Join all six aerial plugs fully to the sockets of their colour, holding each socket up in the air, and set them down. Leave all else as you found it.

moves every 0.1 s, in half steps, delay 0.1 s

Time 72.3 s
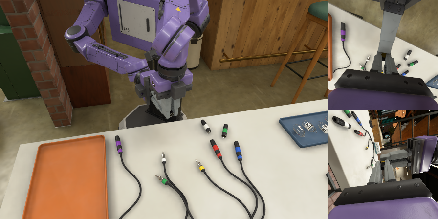C542 R501611367544499410500400500013e412610470 L503613363500600500590500544013e508530442

hold
hold
L500500500500500500515
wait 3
L507498485
L519494459
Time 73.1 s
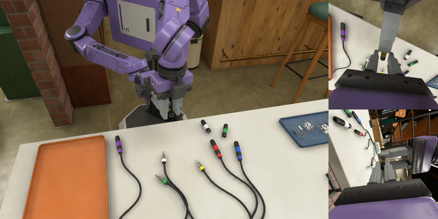C542 R501611367544500410500400500012e412610470 L503613363500600500590500544028e507530442

L536498432
L551510413
L560526405500500500495
R500500500 L567538400
L570546402
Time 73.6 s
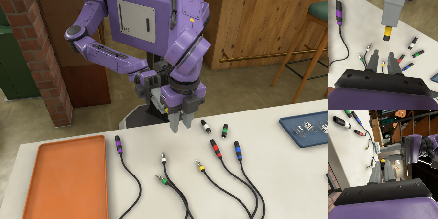C542 R501611367544500410500400500012e412610470 L511614349500600501590500544024e512536429

L570550405
L563544417
L547534438
L529520460
L515510478
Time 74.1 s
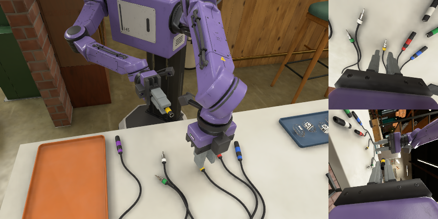C542 R501611367544500410500400500012e412610470 L525623329500600501590499544023e521553412

L506504489
hold
hold
hold
hold
